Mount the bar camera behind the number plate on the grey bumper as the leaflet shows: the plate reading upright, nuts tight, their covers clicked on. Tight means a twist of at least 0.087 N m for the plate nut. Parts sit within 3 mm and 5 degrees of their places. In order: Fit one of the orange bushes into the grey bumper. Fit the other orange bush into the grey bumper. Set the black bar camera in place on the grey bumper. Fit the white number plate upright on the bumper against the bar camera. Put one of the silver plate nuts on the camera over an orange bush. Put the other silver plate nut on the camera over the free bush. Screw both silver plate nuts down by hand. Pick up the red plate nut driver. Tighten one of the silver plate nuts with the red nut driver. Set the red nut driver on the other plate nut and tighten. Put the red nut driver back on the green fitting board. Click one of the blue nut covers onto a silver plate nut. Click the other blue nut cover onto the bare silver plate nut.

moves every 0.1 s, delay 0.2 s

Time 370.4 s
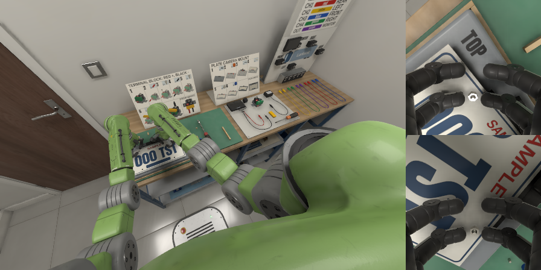C556 R447679353496600492410500543017t518483631i518516631m482517631r482484631e502614301 L403679340492600502524500597017t518517630i518484631m482483630r482517631e434624266

R510499500500441500500
R510499502500441500500
R508499504500440500500
R507500505500440500500
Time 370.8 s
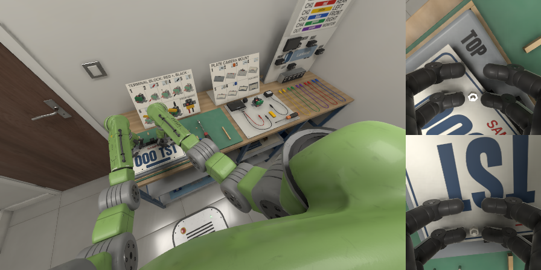C556 R450679353503600491408500461017t518483631i518516631m482517631r482484631e501615301 L403679340492600502524500597017t518517630i518484631m482483630r482517631e434624266

R506499506500440500500
R504499507500441500500
R502500508500441501500
R501500508500440501500
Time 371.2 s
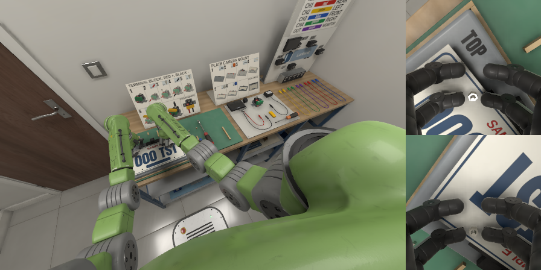C556 R453679355508600496469499405017t518483631i518516631m482517631r482484631e501618301 L403679340492600502524500597017t518517630i518484631m482483630r482517631e434624266

R499499508501440500500
R497499507501440500500
R495499505501440500500
R494500504500444501500t500504500i500497500m500497500r500503500
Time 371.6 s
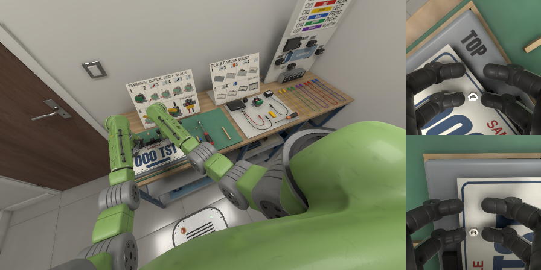C556 R453679359508600504551499414017t518483631i518516631m482517631r482484630e501621301 L403679340492600502524500597017t518517630i518484631m482483630r482517631e434624266

R496500502500464501500t500506500i500495500m500495500r500505500
R500500501500486500500i500495500m500495500r500505500
Rt500504500i500495500m500495500r500505500e500506500 Le500503502
R501500499t500503500i500495500m500495500r500505500
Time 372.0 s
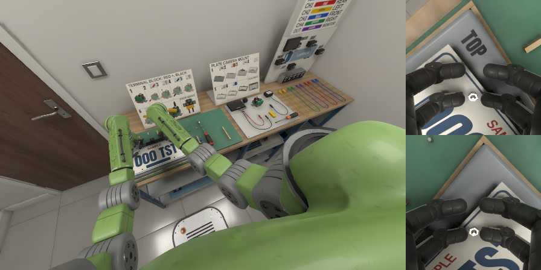C556 R450679361503600507592500461009t518488631i518513631m482513631r482487631e502623301 L403679340492600502524500597017t518517630i518484631m482483630r482517631e434624266

Rt500503500i500495500m500495500r500499500
Rt500504500i500494500m500500499r500499500
R502501498500504500500t500504500
R504501497500524500500t500499499i500499499m500499499r500501499
